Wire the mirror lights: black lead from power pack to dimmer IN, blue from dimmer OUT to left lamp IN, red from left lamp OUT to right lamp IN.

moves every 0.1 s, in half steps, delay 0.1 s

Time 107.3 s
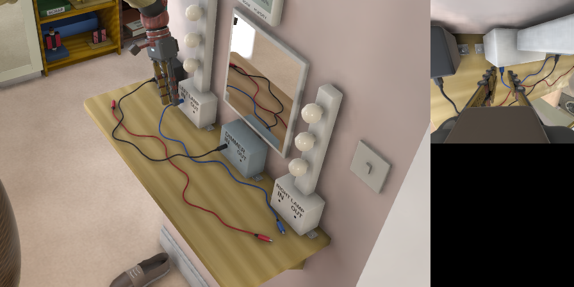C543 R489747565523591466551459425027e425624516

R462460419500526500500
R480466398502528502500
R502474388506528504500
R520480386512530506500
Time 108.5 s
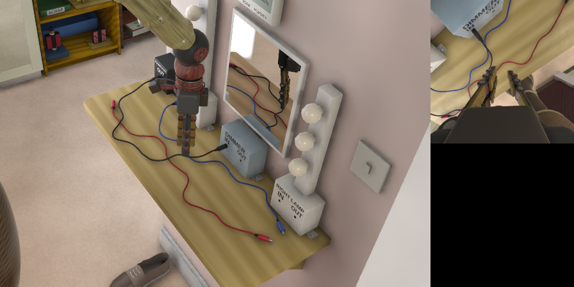C543 R504738505500600494498494400027e438594474

R587504430524528496500
R589508438520528496500
R595510454514528496500
R597514468508528496500
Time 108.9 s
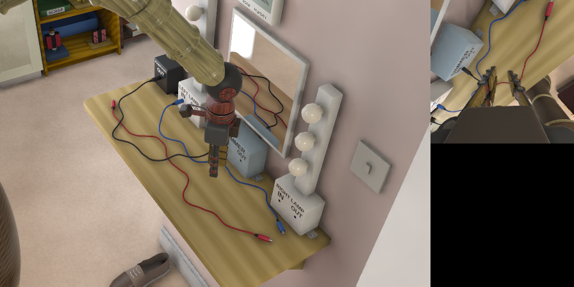C543 R521740492501600509480509402027e448598460

R592516490502528496500
R576516506500526498500
R550510515500520498500
R524506514500514498500
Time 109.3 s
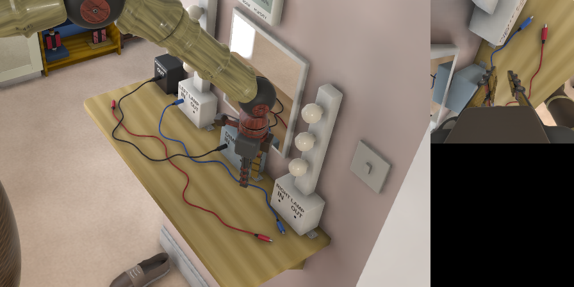C543 R542745489505599512459513410027e458609457

R506498508500508498500
hold
hold
hold
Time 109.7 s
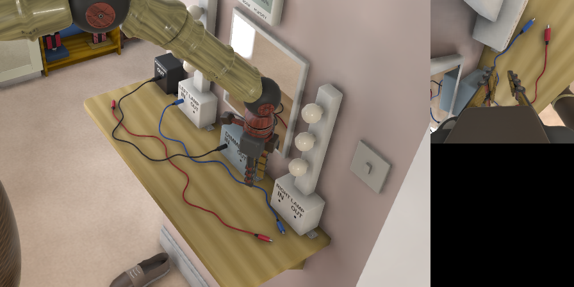C543 R544745490506599512454513412027e460612458

R498498500
hold
R496496502
R494496502
